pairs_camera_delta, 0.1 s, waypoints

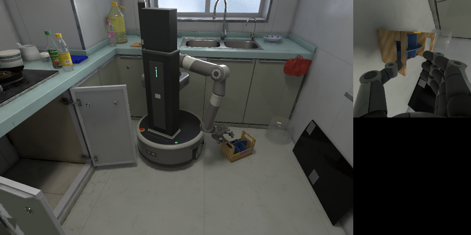R 408 165 1637, 69 36 63, 57 -80 -17, 48, tips 0 -37 176, 30 35 178, 0 35 179, -30 34 178. Base. Camera 1253, 0 -84 -54

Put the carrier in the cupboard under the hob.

position x=+10 y=+25 z=+16 rotation rx=+0.0 ry=+0.5 rz=+0.3 grip=+1 thumb thumb_x=+0 thumb_y=+0 thumb_z=+0 index index_x=+0 index_y=+0 index_z=+0 middle middle_x=+0 middle_y=+0 middle_z=+0 ring ring_x=+0 ring_y=+1 ring_z=+1
